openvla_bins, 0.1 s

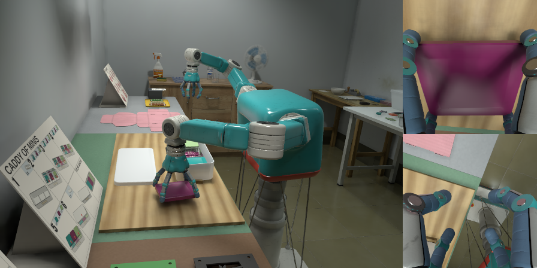R -56 -207 1771, -6 95 29, 96 14 -25, 64, tips 0 -39 123, 38 0 123, 0 38 123, -39 0 123. L -85 182 1071, -4 95 29, 43 -25 87, 126, tips 0 78 120, 77 0 120, 0 -79 120, -79 0 119. Base. Camera 1323, 5 -95 -30

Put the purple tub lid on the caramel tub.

128 128 128 128 128 128 130 128 128 128 128 128 128 128 128 128 128 128 128 129 115 128 128 128 128 255 128 128 128 128 128 128 128 128 128 128 128 128 128 128 128
